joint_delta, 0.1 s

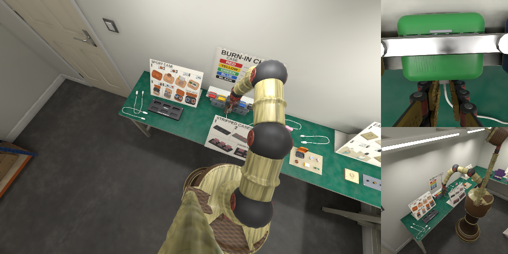R joints -11 55 22 79 0 23 11, 637 120 49, 0 0 -100, 1 -100 0, 15. Torso joints 428. Base. Camera 34 214 1093, 33 13 -93, 35 -94 0

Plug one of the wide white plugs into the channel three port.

R500500500500500500500486 B500500500
